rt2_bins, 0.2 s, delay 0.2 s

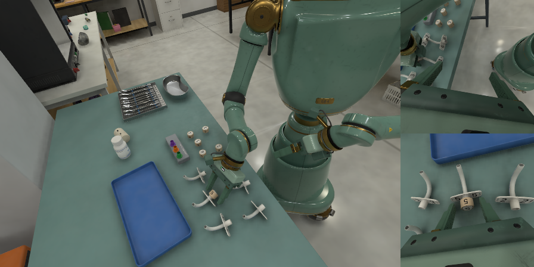R 511 -359 19, 40 -39 -83, -70 -72 0, 55. L 376 -126 101, -24 -62 -75, -57 71 -41, 110. Camera 879 -240 660, -69 -25 -68, -22 97 -13

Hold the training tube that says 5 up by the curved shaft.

0 128 128 128 128 128 128 253 128 128 128 128 128 128 0
